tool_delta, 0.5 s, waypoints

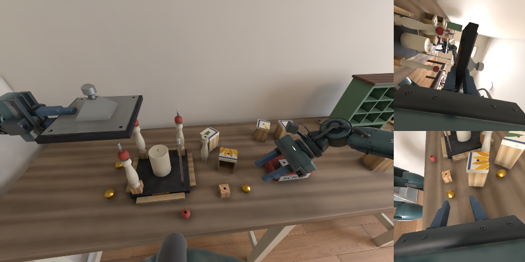R 202 397 300, -74 67 -6, -9 -1 100, 46. L -296 208 315, 99 1 11, 1 -100 0, 16. Base. Head -7 39. Camera 457, 0 63 78, 100 0 0

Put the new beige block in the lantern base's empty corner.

R551464566496500503500 L500501500499500500496 B500500500 E501500
